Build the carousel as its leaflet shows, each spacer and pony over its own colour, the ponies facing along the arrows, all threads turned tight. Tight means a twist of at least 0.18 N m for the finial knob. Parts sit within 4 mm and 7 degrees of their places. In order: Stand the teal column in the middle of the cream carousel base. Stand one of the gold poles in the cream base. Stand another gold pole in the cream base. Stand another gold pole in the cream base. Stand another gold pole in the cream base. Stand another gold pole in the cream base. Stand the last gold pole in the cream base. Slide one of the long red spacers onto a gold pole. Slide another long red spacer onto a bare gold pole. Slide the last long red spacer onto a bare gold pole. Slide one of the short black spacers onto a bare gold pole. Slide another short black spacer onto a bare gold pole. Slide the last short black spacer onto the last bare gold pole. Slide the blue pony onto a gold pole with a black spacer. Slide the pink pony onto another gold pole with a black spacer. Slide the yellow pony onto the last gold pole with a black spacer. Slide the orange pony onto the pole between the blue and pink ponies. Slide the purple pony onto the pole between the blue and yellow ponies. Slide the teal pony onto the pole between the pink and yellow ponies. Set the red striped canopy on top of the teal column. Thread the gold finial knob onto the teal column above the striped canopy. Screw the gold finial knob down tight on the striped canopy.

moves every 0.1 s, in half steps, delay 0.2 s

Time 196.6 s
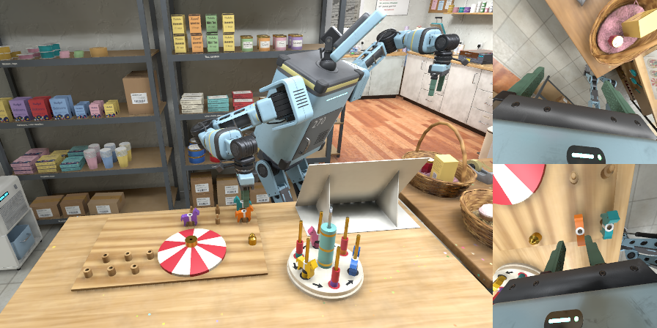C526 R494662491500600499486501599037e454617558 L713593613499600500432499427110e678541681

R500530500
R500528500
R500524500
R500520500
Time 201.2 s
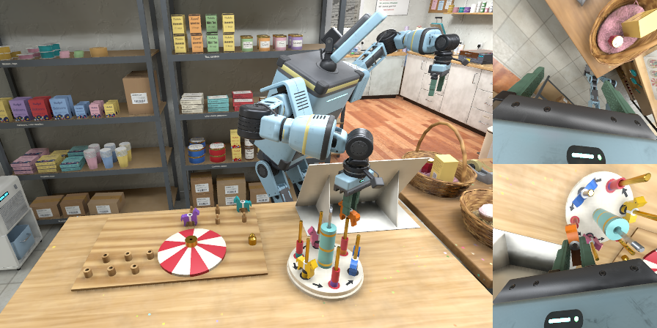C526 R574638443500600500419500442018e504578475 L714593613499600500432499427110e678542681

R498510501
R500510500
R500506500
hold
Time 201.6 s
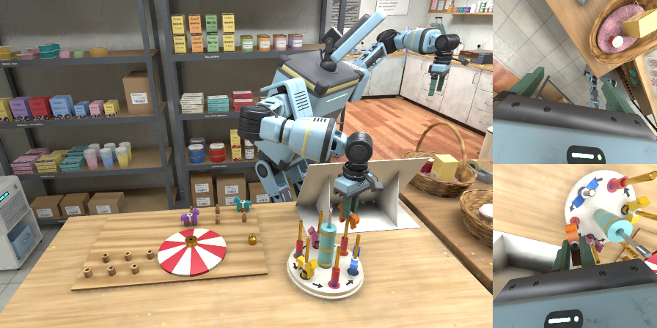C526 R574641443500600500419500442018e504578475 L714593613499600500432499427110e678542681

hold
R502512499
R502528499
R500542500
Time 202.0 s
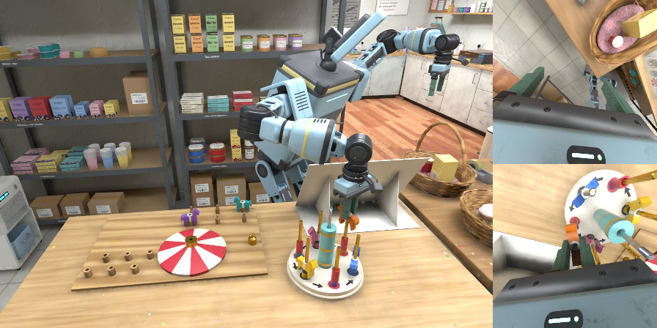C526 R574642443500600500419500442018e504578475 L714593613499600500432499427110e678541681

R500548500499502498500e506498498
R500550500e510494497
R500546500
R498540501
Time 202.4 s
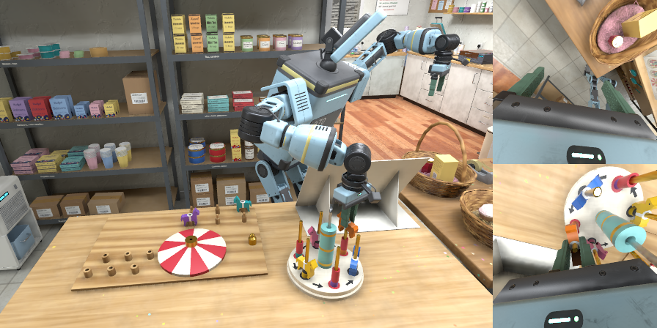C526 R574651443500600500418500443018e506578474 L714593613499600500432499427110e678541681

R500526500500500500515
R500512500
hold
R500500500
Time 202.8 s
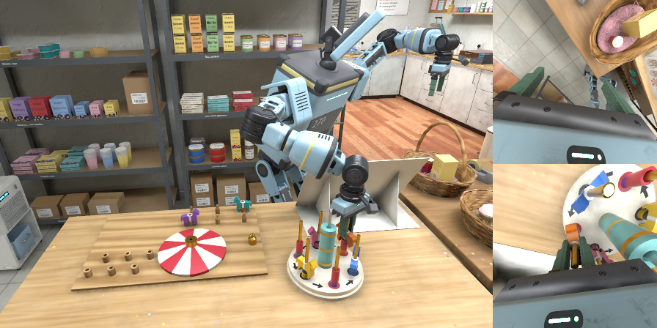C526 R574659443500600500418500443028e507580474 L714593613499600500432499427110e678541681

hold
hold
R500478500
R500454500
R500428500
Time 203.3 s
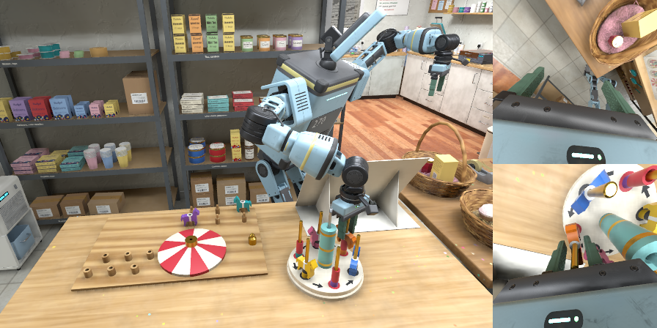C526 R574657443500600500418500443033e507579474 L714593613499600500432499427110e678541681

R498416501
R490426503500496500500
R476446508501494502500
R446466518501488502500e446516521
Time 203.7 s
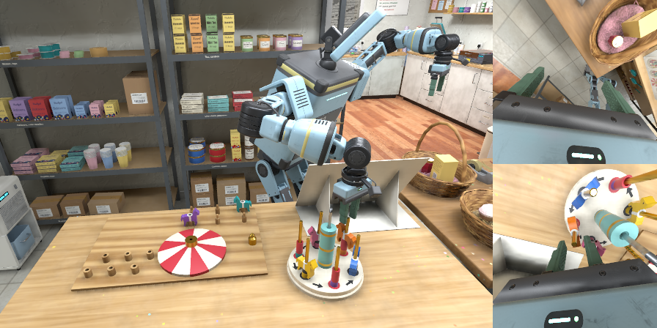C526 R573641443501600499419500442033e503575476 L714593613499600500432499427110e678541681

R421480529500482500504
R407490532500478500500
R405494533500478500500
R405504533501478502500
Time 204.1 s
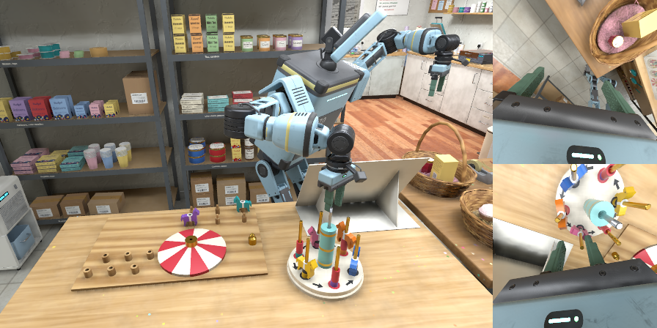C526 R557635448501600499427500432037e488581483 L713593613499600500432499427110e678541681

R405506533501478502500e427556559
R404508532501476502500e433558567
R402510533501476502500e441560571
R403510534503478500500e447560577
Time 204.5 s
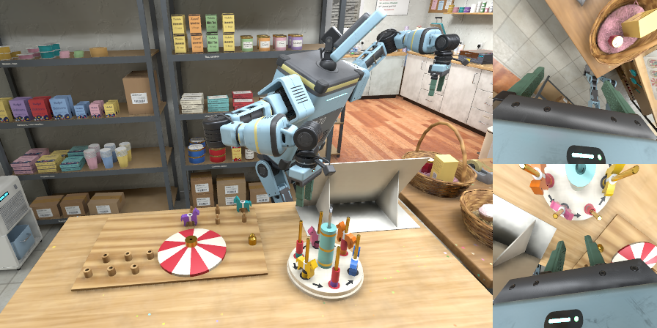C526 R536636455500600499439500420037e471594496 L714593613499600500432499427110e678541681

R405512533503478500500e451542579
R405516533501478502500e449516585
R403516534501478502500e453504587
R404514532500478500500e461510589
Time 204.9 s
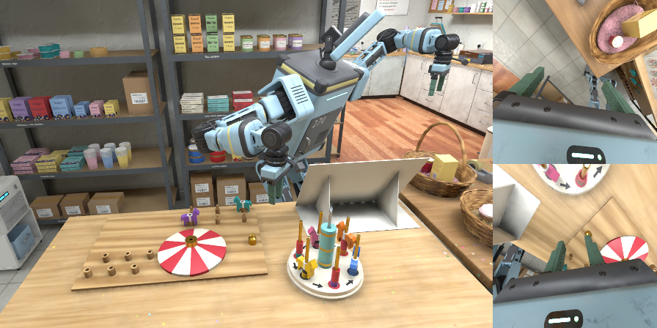C526 R515639463500600500454500411037e460603514 L714593613499600500432499427110e678541681

R404516532500478500500e472518586
R407516532501478502500e476516585
R407520532501478502500e483512580
R407522532500478500500e487508580
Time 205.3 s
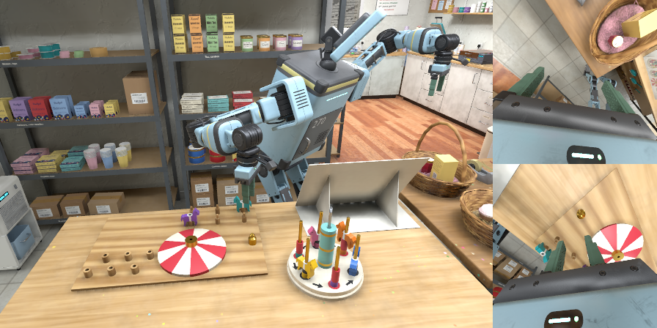C526 R494643470500600500470500405037e453606533 L713593613499600500432499427110e678541681

R405522533500478500500
R407524532500478500500
R407526532501478502500
R408528531501478502500
